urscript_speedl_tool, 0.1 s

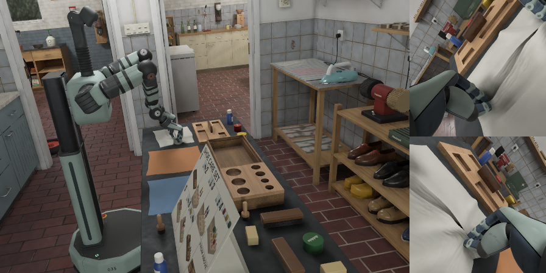R -204 715 1683, 3 100 1, 98 -3 19, 0, tips 14 21 104, 17 32 101, 4 35 103, -11 39 103. L -254 715 1854, 3 100 0, -98 3 -18, 0, tips 13 -21 103, 17 -32 102, 4 -32 102, -11 -38 102. Base. Camera 728, -3 39 92, 100 8 0

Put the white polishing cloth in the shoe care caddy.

speedl(in_tool([0.000, 0.000, 0.000, 0.00, 0.00, 0.00]), a=5) # right
rq_move(255) # right
set_thumb([0.000, 0.000, 0.000]) # right
set_index([0.000, 0.000, 0.000]) # right
set_middle([0.000, 0.000, 0.000]) # right
set_ring([0.000, 0.000, 0.000]) # right
speedl(in_tool([0.001, -0.003, -0.006, 0.00, 0.00, 0.00]), a=5) # left
rq_move(255) # left
set_thumb([0.000, 0.000, 0.000]) # left
set_index([0.000, 0.000, 0.000]) # left
set_middle([0.000, 0.000, 0.000]) # left
set_ring([0.000, 0.000, 0.000]) # left
set_base([0.000, 0.000, 0.00])
